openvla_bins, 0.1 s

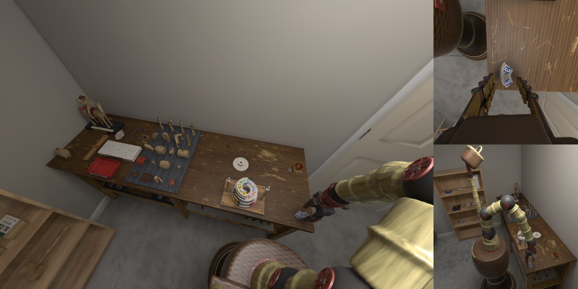R 475 355 809, 0 61 79, 15 -78 61, 53. Base. Head 16 52. Camera 1767, 0 -61 -79

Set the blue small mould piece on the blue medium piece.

128 129 130 128 128 128 102 128 128 128 128 128
